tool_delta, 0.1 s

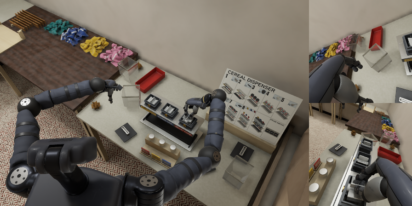R 132 1089 772, -25 94 -23, -74 -3 67, 0, tips 15 39 124, 24 50 125, 7 53 125, -10 43 56, -22 42 51. L -283 1029 887, 0 100 1, -16 0 -99, 77, tips 15 -1 124, 24 -92 126, 6 -93 126, -10 -40 66, -22 -39 59. Base. Camera 1337, -4 78 62, 100 5 0

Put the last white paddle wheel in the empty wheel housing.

R496500501501508500500t502516494i497492496m499493496r500499500l501500500 L500499500t500500500i500500500m500500500r500499499l500500499 B500500500
